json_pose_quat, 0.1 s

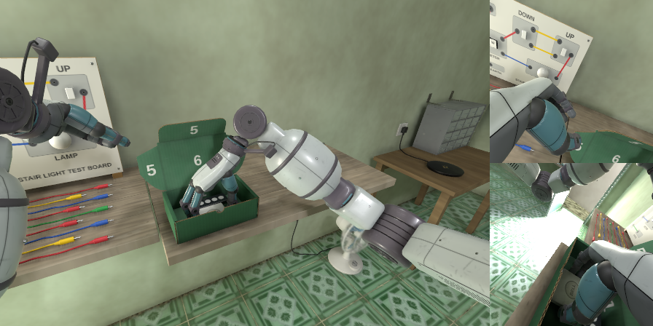R 779 35 845, 0 -2 -100, -2 100 -2, 69, tips 21 14 153, 29 103 155, 5 104 154. L 874 228 1049, 26 -74 -62, -91 -40 9, 34, tips 21 -31 153, 30 -85 155, 6 -85 154. Base. Camera 298 191 1250, 79 -40 -46, -44 -90 2
{"right": {"position": [0.779, 0.035, 0.845], "rotation": [0.002, 0.009, -1.000, 0.009], "gripper": 0.069, "thumb": [0.021, 0.014, 0.153], "index": [0.029, 0.103, 0.155], "middle": [0.005, 0.104, 0.154]}, "left": {"position": [0.874, 0.228, 1.049], "rotation": [0.273, 0.765, -0.473, 0.341], "gripper": 0.034, "thumb": [0.021, -0.031, 0.153], "index": [0.030, -0.085, 0.155], "middle": [0.006, -0.085, 0.154]}, "base": [0.000, 0.000, 0.000]}

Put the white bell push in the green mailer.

{"right": {"position": [0.779, 0.035, 0.841], "rotation": [0.001, 0.009, -1.000, 0.009], "gripper": 0.054, "thumb": [0.022, 0.038, 0.150], "index": [0.030, 0.086, 0.153], "middle": [0.006, 0.095, 0.153]}, "left": {"index": [0.030, -0.086, 0.155], "middle": [0.006, -0.085, 0.155]}}
